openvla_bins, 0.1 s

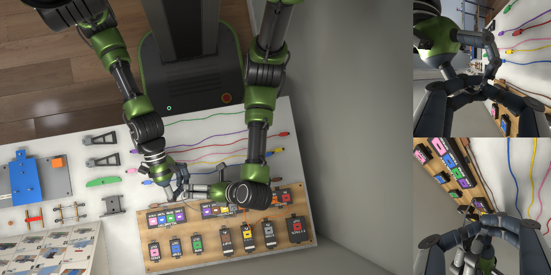R -68 151 1280, 47 54 70, 18 -84 52, 1, tips 0 -9 127, 12 6 127, -12 12 130. L -65 154 1263, -94 -1 33, 33 7 94, 0, tips 0 8 127, 12 -8 132, -12 3 127. Base. Camera 1401, 0 -8 -100

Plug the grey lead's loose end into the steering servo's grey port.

128 128 128 128 128 128 0 128 127 129 128 129 129 128 129 129 128 128 128 128 128 128 0 128 125 126 128 130 127 128 130 127 128 128 128
